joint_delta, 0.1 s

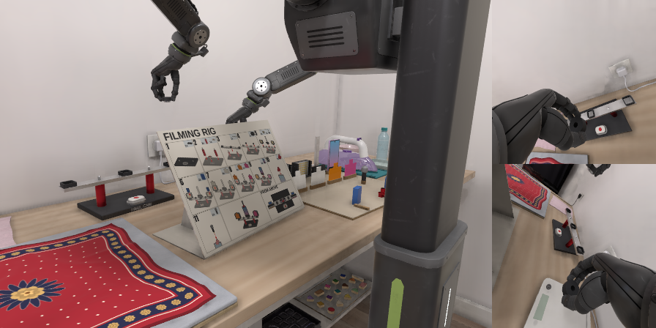R joints 78 45 -106 83 101 -29 -26, 566 -170 187, 0 0 -100, 57 82 0, 22, tips 13 22 104, 20 56 105, 5 57 105, -8 36 47, -19 35 42. L joints 109 23 -121 99 65 -72 108, 576 101 337, 0 0 -100, -91 -42 0, 23, tips 12 -21 105, 20 -56 106, 6 -57 106, -8 -36 48, -18 -34 44. Torso joints 873. Base. Camera -266 640 356, 68 -70 -22, -72 -70 1

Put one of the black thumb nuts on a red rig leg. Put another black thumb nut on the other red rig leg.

R500501500501500501500485t500508498i499497499m500496499r500500500l500500500 L501501500502500499501485t500494499i499504499m500504499r500501500l500500500 B531548505
